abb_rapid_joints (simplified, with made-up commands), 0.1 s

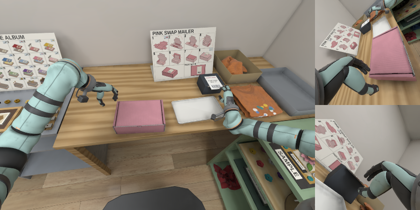R joints 33 70 -61 93 -35 -70 154, 578 -432 860, 82 -20 -53, 52 -13 84, 30, tips 13 18 104, 17 61 106, 3 60 105. L joints 50 37 -22 97 94 -104 21, 537 142 919, -5 7 -100, -58 81 9, 42, tips 12 -12 104, 18 -66 105, 4 -66 105. Torso joints 231. Base. Head -8 43. Camera 147 -12 1349, 62 -10 -78, -14 -99 2
T_ROB_R: MoveAbsJ [33.0,70.1,-61.4,93.4,-34.8,-69.5,153.5], v10, fine, tool0;
T_ROB_R: g_MoveTo 29.7;
T_ROB_R: Set_thumb [12.9,18.4,103.9];
T_ROB_R: Set_index [17.4,61.0,105.6];
T_ROB_R: Set_middle [3.3,60.3,105.1];
T_ROB_L: MoveAbsJ [50.2,36.7,-22.5,97.2,93.7,-104.0,20.9], v10, fine, tool0;
T_ROB_L: g_MoveTo 41.6;
T_ROB_L: Set_thumb [12.5,-12.1,104.5];
T_ROB_L: Set_index [17.5,-66.2,105.3];
T_ROB_L: Set_middle [3.8,-66.5,105.0];
Set_torso [231.1];
Set_base [0.0,0.0,0.0];
Set_head [-8.0,43.1];

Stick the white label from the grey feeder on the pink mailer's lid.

T_ROB_R: MoveAbsJ [35.1,69.2,-63.0,91.3,-34.6,-68.9,154.0], v100, fine, tool0;
T_ROB_R: g_MoveTo 25.5;
T_ROB_R: Set_thumb [12.9,22.4,104.9];
T_ROB_R: Set_index [17.3,57.0,105.6];
T_ROB_R: Set_middle [3.3,56.3,105.1];
T_ROB_L: MoveAbsJ [50.3,36.7,-22.5,97.1,93.7,-104.0,20.9], v10, fine, tool0;
T_ROB_L: g_MoveTo 42.0;
T_ROB_L: Set_thumb [12.3,-11.8,104.5];
T_ROB_L: Set_index [17.5,-66.4,105.3];
Set_base [0.0,0.1,0.0];
